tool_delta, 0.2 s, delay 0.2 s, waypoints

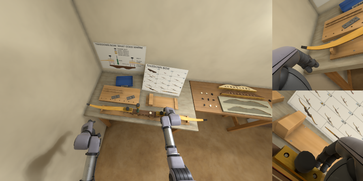R 267 881 292, 0 100 0, 13 0 99, 50, tips 15 14 125, 23 79 125, 5 80 125, -12 42 62, -27 37 57. L -323 803 149, 0 100 0, 38 0 -92, 96, tips 15 12 123, 26 -106 124, 5 -106 125, -11 -40 66, -27 -37 59. Base. Head 0 58. Camera 968, 0 85 53, 100 0 0

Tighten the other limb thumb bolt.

R500500471499500500501t500500500i500499500m500500500r500498504l500501502 L500499500t500500500i500500500m500500500r500500500l500500500 B500500500
